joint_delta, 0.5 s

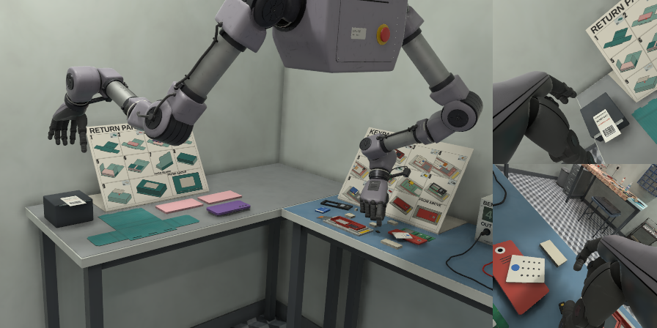R joints -40 27 106 57 -83 -113, 51 -324 36, -10 -5 -99, -39 92 0, 29, tips 16 16 108, 24 77 110, 5 43 74, -11 40 66, -27 37 59. L joints 22 23 86 23 -72 -2, 592 425 266, 0 0 -100, -100 0 0, 96, tips 15 12 123, 26 -105 124, 5 -106 125, -16 -106 122, -40 -102 103. Torso joints 730. Base. Camera -837 968 607, 74 -62 -25, -63 -77 4

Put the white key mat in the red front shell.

R451467485388458281501t500500500i500500500m500500500r500500500l500500500 L500500500499500500500
